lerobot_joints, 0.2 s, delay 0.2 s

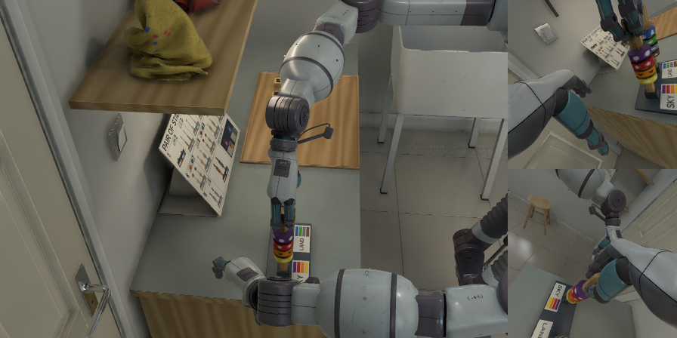R joints 107 3 -101 76 102 -43 -14, 676 321 242, 1 1 -100, 13 99 1, 17, tips 23 38 153, 34 72 154, 9 79 154. L joints 65 64 -55 74 119 -48 -61, 765 486 146, 17 -18 -97, -67 70 -25, 119, tips 22 14 152, 30 -130 154, 6 -130 154. Torso joints 527. Base. Camera 601 1228 1225, 12 -73 -67, -99 -12 -4
{"right_j1.pos": 106.8, "right_j2.pos": 3.1, "right_j3.pos": -100.9, "right_j4.pos": 76.2, "right_j5.pos": 101.9, "right_j6.pos": -42.8, "right_j7.pos": -14.5, "right_grip.pos": 14, "right_thumb_x.pos": 23.0, "right_thumb_y.pos": 37.8, "right_thumb_z.pos": 152.6, "right_index_x.pos": 33.6, "right_index_y.pos": 71.6, "right_index_z.pos": 154.0, "right_middle_x.pos": 8.9, "right_middle_y.pos": 78.7, "right_middle_z.pos": 154.1, "left_j1.pos": 64.5, "left_j2.pos": 64.2, "left_j3.pos": -54.9, "left_j4.pos": 74.0, "left_j5.pos": 118.6, "left_j6.pos": -48.0, "left_j7.pos": -61.1, "left_grip.pos": 100, "left_thumb_x.pos": 21.6, "left_thumb_y.pos": 13.6, "left_thumb_z.pos": 151.9, "left_index_x.pos": 29.9, "left_index_y.pos": -129.6, "left_index_z.pos": 153.6, "left_middle_x.pos": 5.8, "left_middle_y.pos": -130.2, "left_middle_z.pos": 154.5, "t1.pos": 527.0, "forward.pos": 0.0, "left.pos": 0.0, "turn_left.pos": 0.0}

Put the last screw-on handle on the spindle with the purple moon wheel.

{"right_j1.pos": 112.5, "right_j2.pos": 2.7, "right_j3.pos": -107.7, "right_j4.pos": 84.2, "right_j5.pos": 77.2, "right_j6.pos": -39.9, "right_j7.pos": 34.2, "right_grip.pos": 2, "right_thumb_x.pos": 22.4, "right_thumb_y.pos": 48.9, "right_thumb_z.pos": 149.6, "right_index_x.pos": 32.8, "right_index_y.pos": 67.7, "right_index_z.pos": 152.5, "right_middle_x.pos": 8.7, "right_middle_y.pos": 70.7, "right_middle_z.pos": 151.1, "left_j1.pos": 64.7, "left_j2.pos": 64.2, "left_j3.pos": -55.0, "left_j4.pos": 74.0, "left_j5.pos": 118.5, "left_j6.pos": -48.1, "left_j7.pos": -60.9, "left_grip.pos": 100, "left_thumb_x.pos": 21.6, "left_thumb_y.pos": 13.6, "left_thumb_z.pos": 151.9, "left_index_x.pos": 29.9, "left_index_y.pos": -129.6, "left_index_z.pos": 153.6, "left_middle_x.pos": 5.8, "left_middle_y.pos": -130.1, "left_middle_z.pos": 154.5, "t1.pos": 526.3, "forward.pos": 0.0, "left.pos": 0.0, "turn_left.pos": 0.0}
